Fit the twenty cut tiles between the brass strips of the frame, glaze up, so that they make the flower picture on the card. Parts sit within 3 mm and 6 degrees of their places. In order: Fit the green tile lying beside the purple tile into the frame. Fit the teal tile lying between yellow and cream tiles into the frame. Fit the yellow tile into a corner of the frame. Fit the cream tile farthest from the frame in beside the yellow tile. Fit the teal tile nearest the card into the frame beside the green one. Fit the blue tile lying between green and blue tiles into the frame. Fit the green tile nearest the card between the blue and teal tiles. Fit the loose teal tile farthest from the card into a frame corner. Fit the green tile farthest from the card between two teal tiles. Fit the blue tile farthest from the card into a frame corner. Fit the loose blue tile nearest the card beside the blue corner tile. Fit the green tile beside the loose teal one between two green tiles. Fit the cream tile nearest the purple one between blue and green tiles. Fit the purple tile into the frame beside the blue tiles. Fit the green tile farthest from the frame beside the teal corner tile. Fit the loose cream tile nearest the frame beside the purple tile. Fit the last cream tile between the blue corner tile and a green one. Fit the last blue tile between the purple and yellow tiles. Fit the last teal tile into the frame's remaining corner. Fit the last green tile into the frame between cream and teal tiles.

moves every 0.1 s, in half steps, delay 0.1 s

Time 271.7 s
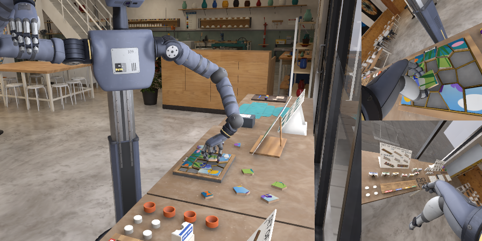C517 R388517486500600500535500406096t515488623i521606624m504606625r487607622l472604602e319515536 L538661604499600499600501501040t515480624i524425626m506425625r490458558l478459552e550567662

hold
L501478503500498500500
L499456508500494500500
L498444523500482500500
L494444534500470500500
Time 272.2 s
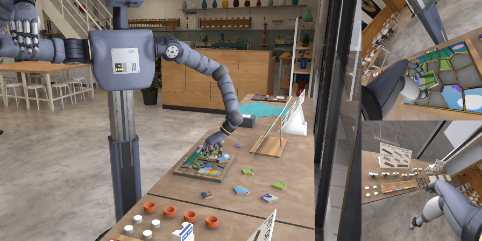C517 R388517486500600500535500406096t515488623i521606624m504606625r487607622l472604602e319515536 L538655605500600500600500504040t515480624i524425626m506425625r490458558l478459552e554557665

L488460528500462500500e529400508
L484480515499458502500e529412485
L480494503499452502500e531420462
L474502491499442502500e525440454
L470510483500434500500e511474474
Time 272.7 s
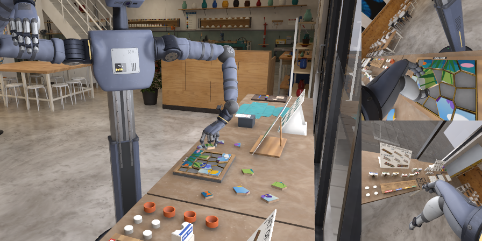C517 R388517486500600500535500406096t515488623i521606624m504606625r487607622l472604602e319515536 L534648610500600500593500538040t515480624i524425626m506425625r490458558l478459552e560537662

L469518480501432498500e496506505
L469524485500432500500
L474530495498434499500
L485540512500442500500
L498544525500454500500
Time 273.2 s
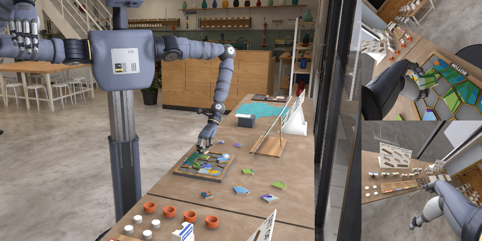C517 R388517486500600500535500406096t515488623i521606624m504606625r487607622l472604602e319515536 L526654607500600501548500588040t515480624i524425626m506425625r490458558l478459552e556542669

L505544527498466499500
L505536521498480499500
L502524511500490500500
L501512504
hold
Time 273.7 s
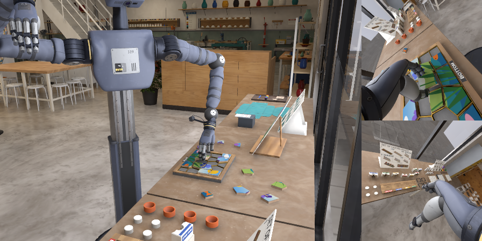C517 R388517486500600500535500406096t515488623i521606624m504606625r487607622l472604602e319515536 L527663612499600500527500596040t515480624i524425626m506425625r490458558l478459552e548551679

hold
hold
hold
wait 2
L502502501t501492499m500503500r500499500
L502506501
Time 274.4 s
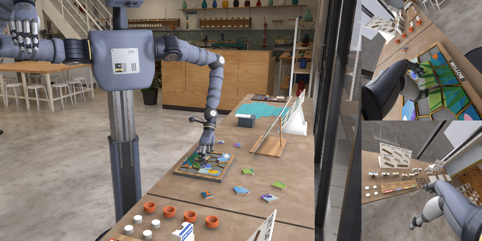C517 R388517486500600500535500406096t515488623i521606624m504606625r487607622l472604602e319515536 L527664612499600500527500596040t515480624i524425626m506425625r490458558l478459552e548551679

L502510501
L500512500
hold
hold
hold
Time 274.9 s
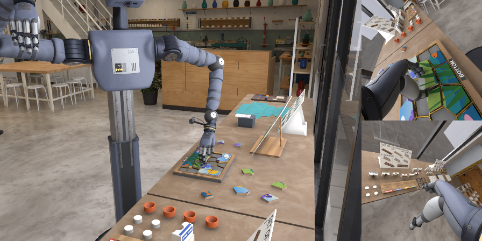C517 R388517486500600500535500406096t515488623i521606624m504606625r487607622l472604602e319515536 L527666612499600500527500596040t515480624i524425626m506425626r490458558l478459552e547553678

Lt500496500i500502500m500502500
Lt499500500i500501500m500501500
Lt500501500i500498500m500498500
Lt500503500i500497500m500497500
Lt500504500i500495500m500496500
Lr500500502l500500502
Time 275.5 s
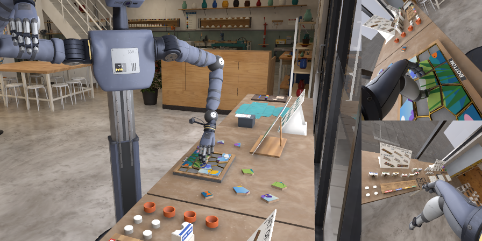C517 R388517486500600500535500406096t515488623i521606624m504606625r487607622l472604602e319515536 L527666612499600500527500596045t515483625i524423626m506423626r490458558l478459552e547553678

hold
hold
Lr500501501l500501501
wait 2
L500490500501500498500
L504480501
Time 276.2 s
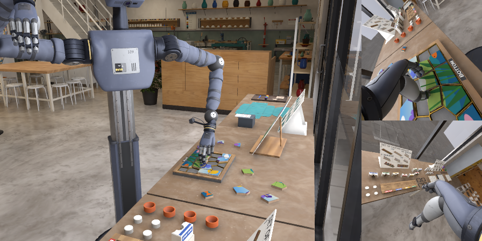C517 R388517486500600500535500406096t515488623i521606624m504606625r487607622l472604602e319515536 L527666612500600500527500596050t515485625i524420626m506421626r490459560l478460555e547553679

L521484507r500500502l501500501
L541494515i500501500l501500502
L551500518r500500502l500500503
L547502517r500500502l500500502
L530508511r500500502l500500502
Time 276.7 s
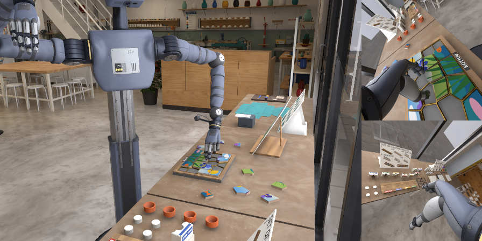C517 R388517486500600500535500406096t515488623i521606624m504606625r487607622l472604602e319515536 L537663615500600500527500596050t515485625i524421626m506420626r490459563l478460558e548548680

L509514503r500500502
L500514500
L498508499r500501501
L497504501r500501501l501501501
L497502503
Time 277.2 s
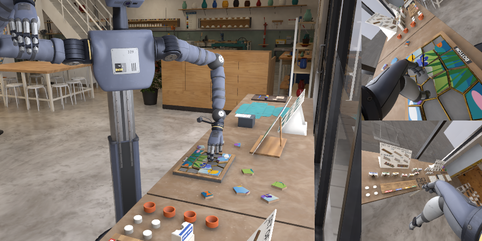C517 R388517486500600500535500406096t515488623i521606624m504606625r487607622l472604602e319515536 L538666616500600500527500596050t515485625i524421626m506420626r490460565l478461559e547551680

L495500502r500500501
L492498504
L492500504
L493500502
L493500502
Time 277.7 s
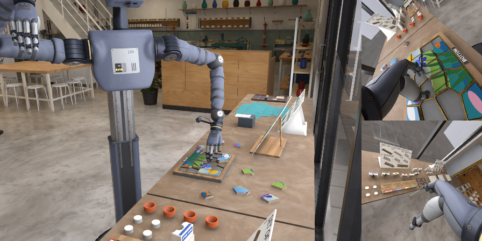C517 R388517486500600500535500406096t515488623i521606624m504606625r487607622l472604602e319515536 L536666617500600501527499596050t515485625i524421626m506420626r490460566l479461560e546551681

L493500502
hold
L497498501
L499490502
L498482499
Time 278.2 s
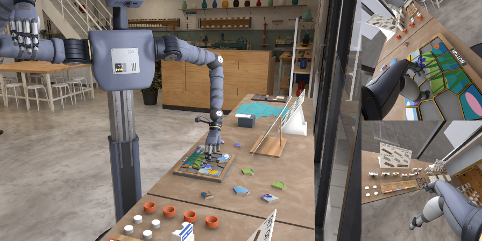C517 R388517486500600500535500406096t515488623i521606624m504606625r487607622l472604602e319515536 L535666617500600500527500596050t515485625i524421626m506420626r490460566l479461560e546551681

L479484493
L457492483
L448498479
L452498481
L470498489
